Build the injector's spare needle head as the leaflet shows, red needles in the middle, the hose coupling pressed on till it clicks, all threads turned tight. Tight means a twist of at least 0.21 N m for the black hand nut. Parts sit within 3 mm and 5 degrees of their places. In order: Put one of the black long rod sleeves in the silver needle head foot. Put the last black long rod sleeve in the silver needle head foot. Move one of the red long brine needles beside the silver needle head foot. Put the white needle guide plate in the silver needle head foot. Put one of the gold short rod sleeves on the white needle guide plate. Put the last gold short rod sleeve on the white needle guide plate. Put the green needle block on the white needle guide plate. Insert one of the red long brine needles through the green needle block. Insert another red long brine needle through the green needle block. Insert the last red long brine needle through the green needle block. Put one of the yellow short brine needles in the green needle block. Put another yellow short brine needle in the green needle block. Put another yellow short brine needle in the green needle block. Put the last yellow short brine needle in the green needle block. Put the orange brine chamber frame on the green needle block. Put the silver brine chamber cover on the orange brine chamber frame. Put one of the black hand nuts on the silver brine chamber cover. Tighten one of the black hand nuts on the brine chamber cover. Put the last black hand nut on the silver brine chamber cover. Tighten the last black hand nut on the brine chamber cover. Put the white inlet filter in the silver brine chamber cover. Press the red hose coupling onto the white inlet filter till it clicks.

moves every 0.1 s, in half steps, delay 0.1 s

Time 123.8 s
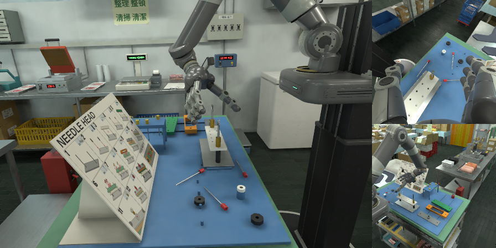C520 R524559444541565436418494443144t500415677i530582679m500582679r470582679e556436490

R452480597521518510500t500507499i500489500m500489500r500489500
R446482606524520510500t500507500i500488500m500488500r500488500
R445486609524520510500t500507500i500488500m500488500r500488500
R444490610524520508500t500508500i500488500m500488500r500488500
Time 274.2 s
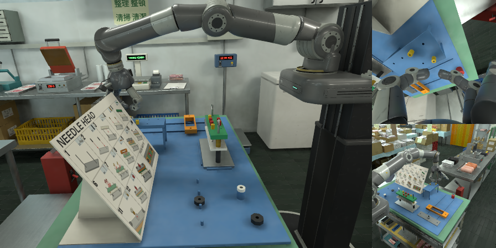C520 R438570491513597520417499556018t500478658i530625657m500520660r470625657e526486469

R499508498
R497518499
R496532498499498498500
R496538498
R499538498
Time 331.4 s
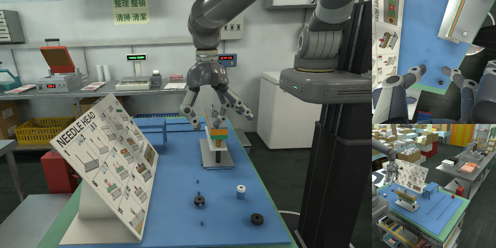C520 R513561412501600501595499530037t500469676i530623659m500529678r470624657e598442410

R483582432497464502500
R484592441498464501500
R485594450498468501500e468566466
R488582460497474502500e474558472
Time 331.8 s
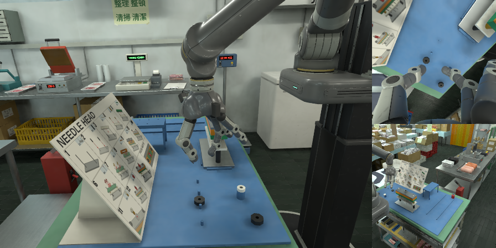C520 R509578396501600501583499556037t500469676i530623659m500529678r470624657e591454403

R491562468497478502500
R494542480498484501500
R496526491498492501500
R498510497
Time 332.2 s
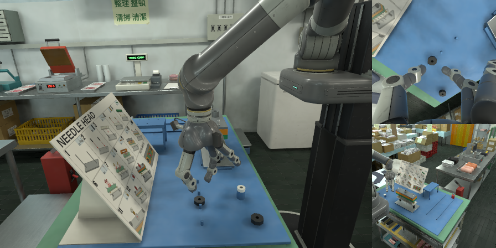C520 R507592388501600501572499569037t500469676i530623659m500529678r470624657e586465398

R500502500
hold
hold
hold
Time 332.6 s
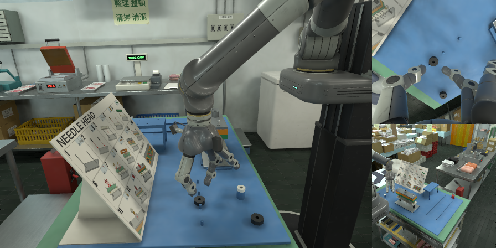C520 R507594388500600500572500570037t500469676i530623659m500529678r470624657e586466397

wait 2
R500508500500502500500
R500520500500506500500
R499532503500510500500
R498540504500510500500
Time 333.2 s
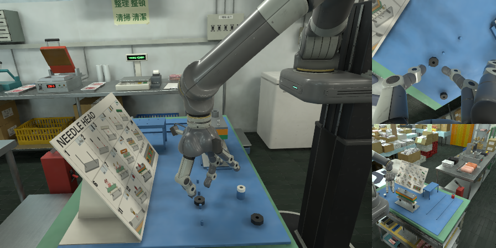C520 R507596387500600500573500568037t500469676i530623659m500529678r470624657e585467397

R498536501500506500500
R500530500500504500500
R500520500
R500512500
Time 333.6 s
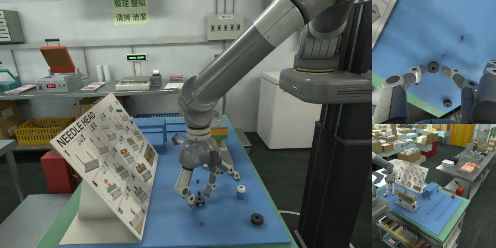C520 R507604388500600500577500564037t500469676i530623659m500529678r470624657e583472396

R500506500
hold
Rt500499500
hold
Rt500503500i500502498m500496500
Rt500504500m500495500
hold
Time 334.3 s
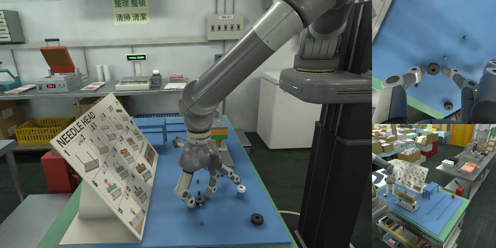C520 R507605388500600500577500564037t500469676i530623659m500529678r470624657e582473395

Rt500504500m500495500
Rt500504500m500495500
Rt500504500m500495500
Rt500500501m500499500
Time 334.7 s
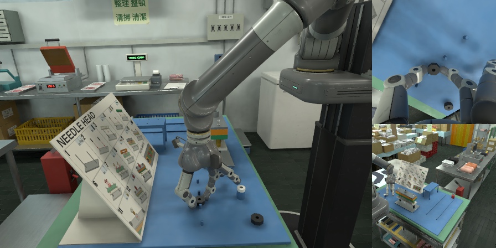C520 R507605388500600500577500564028t500473676i530622660m500524678r470624657e582473395

Rt500502499i500502498m500495498r500499501
Rt500505498i500498501m500490496r500493506
Rt500507498i500494505m500488496
Rt500507498i500492506r500492506
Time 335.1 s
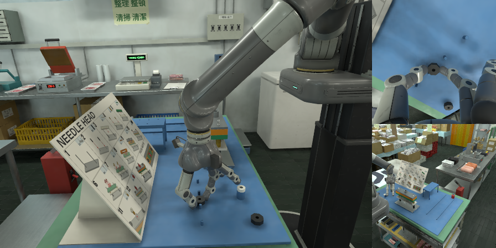C520 R507605388500600500577500564026t500473676i530620661m500522678r470622659e582473395

Ri500494504r500492506
Ri500496503r500492506
Ri500499500r500492505
Ri500501499r500492505
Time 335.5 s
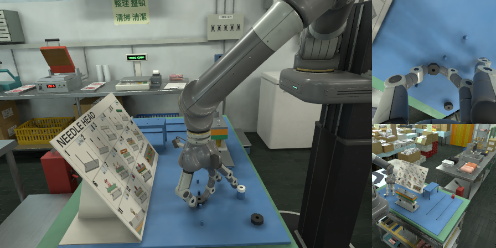C520 R507605388500600500577500564025t500473676i530607671m500522678r470612667e582473395

Rr500492505
R501498502i500495503r500492505
R501492502
R501472502
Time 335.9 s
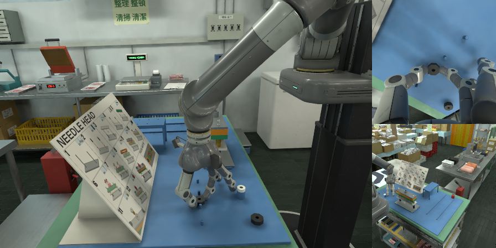C520 R507605388500600500577500564025t500473676i530607671m500522678r470603673e582473395

R501452504500498500500
R506424513500494500500
R511404524500492500500
R514390532500490500500t500508498i500498501r500499500
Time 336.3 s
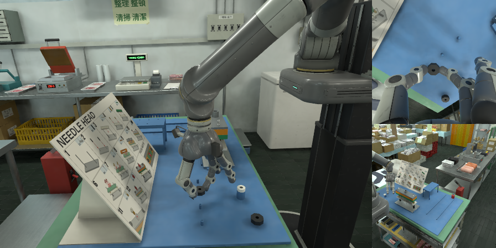C520 R507595389500600500576500566025t500473676i530603673m500522678r470599675e585466398

R516388535502488499500
R520394540502488499500
R522406548502488499500t500507498i500498500r500497501e539436541
R528424563502488499500e536442543
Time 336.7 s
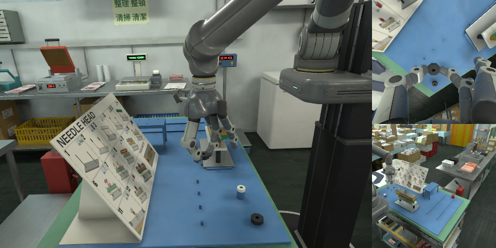C520 R511571397499600500570501572025t500474676i530601674m500522678r470598675e594448406

R534444576501488497500i500498501r500497501e533446545
R540468589501490497500i500495502e527450547
R546486597502490499500e525454548
R546494597502490499500e521460546
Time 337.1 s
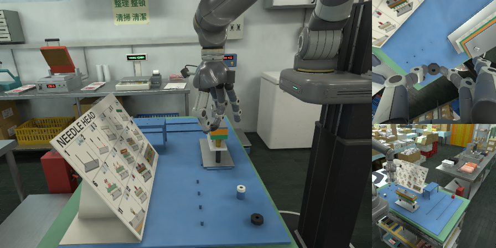C520 R518559413500600499563501577025t500474676i530598675m500522678r470595676e601436416

R542498588502490499500e516466542
R535500573502492499500e511474534
R525500555502494499500
R517500537502496499500
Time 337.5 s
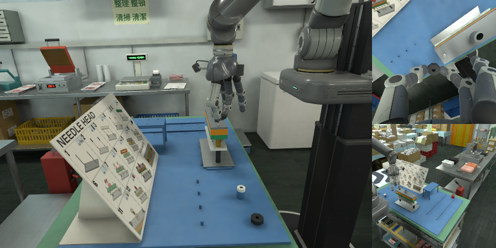C520 R527558432500600499558501582025t500474676i530594676m500522678r470595676e605428426

R510500522
R504500509
hold
hold
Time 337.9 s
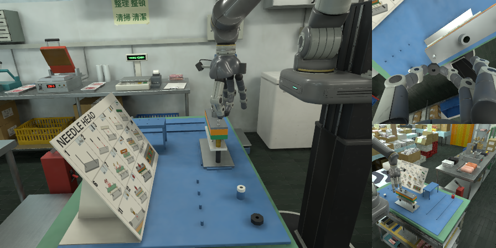C520 R530558437500600499556500583025t500474676i530594676m500522678r470595676e605426429

hold
R501500502
hold
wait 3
R493502504501500502500
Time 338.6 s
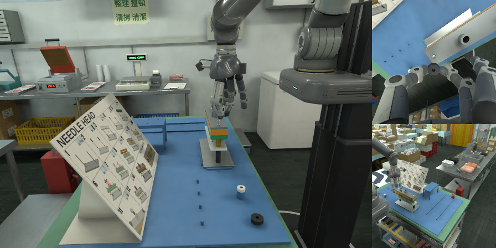C520 R530558437500600500556500583025t500474676i530594676m500522678r470595676e605426429

R487504509
R482506512503500501500
R480510513
R487510509501498502500
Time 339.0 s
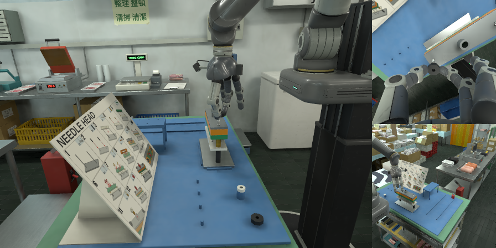C520 R527559440500600501556499583025t500474676i530594676m500522678r470595676e603427428

R493506504
hold
hold
hold
hold
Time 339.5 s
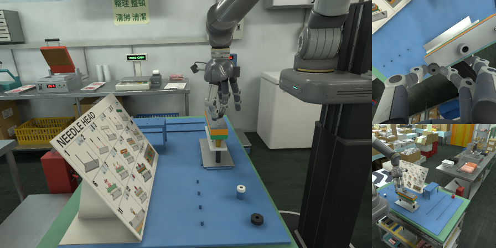C520 R526560440499600501555499583025t500474676i530594676m500522678r470594676e601428427

R500502500
R500504500
R500508500
R500508500
R501508502
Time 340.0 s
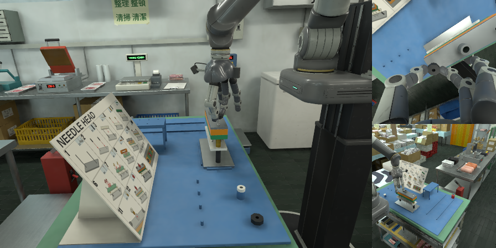C520 R526561440499600501555499583025t500474676i530594676m500522678r470594676e601428426

R501510502
R500510500
R500510500
R500508500
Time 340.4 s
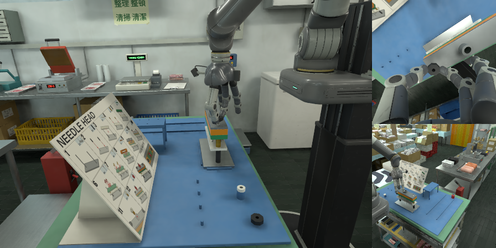C520 R526563440499600502555499583025t500474676i530594676m500522678r470595676e600429426

R500508500
R498508501
hold
hold
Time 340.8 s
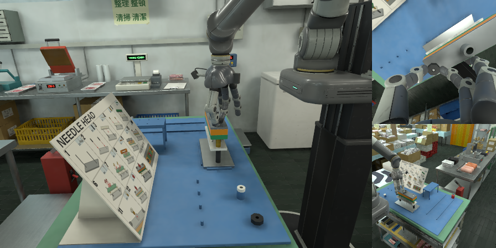C520 R526565440499600501555499583025t500474676i530594676m500522678r470594676e598430425

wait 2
Rt500504499m500494499
Rt500499500m500499500
Rt500498500m500501500
R498502501t500497500m500503500
Rt500497500m500504500
hold
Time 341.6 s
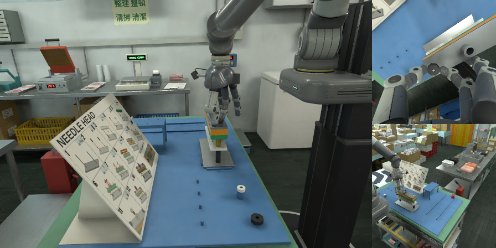C520 R526566440499600501555499583029t500472676i530594676m500524678r470594676e598430425

Rt500499500i500511494m500503500r500511494
Ri500520489r500517491
Ri500520488r500517490
Ri500515490r500515490
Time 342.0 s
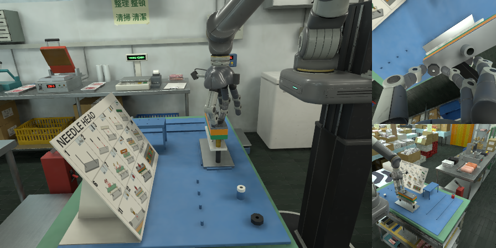C520 R526566440499600501555499583034t500470676i530604671m500528678r470604672e598430425

Ri500511492r500513490
Ri500508494r500510492
R501496502i500506495r500507495
R501490502r500504497
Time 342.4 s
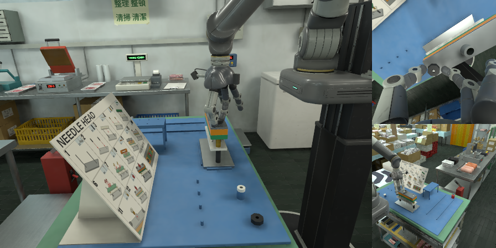C520 R526566440499600501555499583035t500470676i530621660m500528678r470621660e598430425

R502482499500506500500
R500474500500512500500
R500474500500520500500
R500478500499530498500
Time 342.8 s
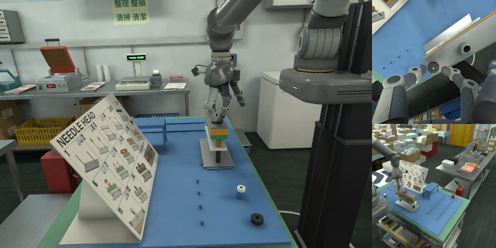C520 R526562440499600501559499581035t500470676i530624657m500528678r470625657e601429426

R502484499499536498500
R501492502499536498500
R501496502497528499500
R500498500498518501500
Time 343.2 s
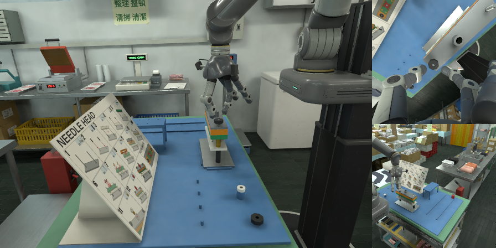C520 R526558440500600501577500563035t500470676i530624657m500528678r470625657e603429425

R500500500500510500500
hold
R500500500
hold
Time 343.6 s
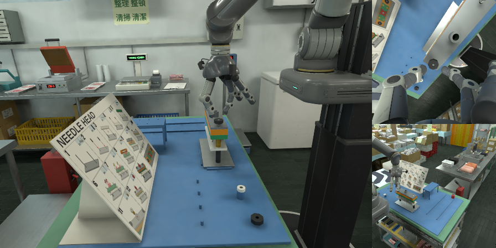C520 R526558440500600500583500556035t500470676i530624657m500528678r470625657e603429425

hold
hold
hold
hold
R500502500500494500500
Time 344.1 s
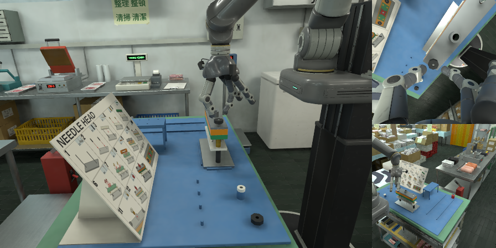C520 R526558440500600500583500556035t500470676i530624657m500528678r470625657e603429425

R500508500500488500500
R500516500500478500500
R500522500500468500500
R500522500500462500500
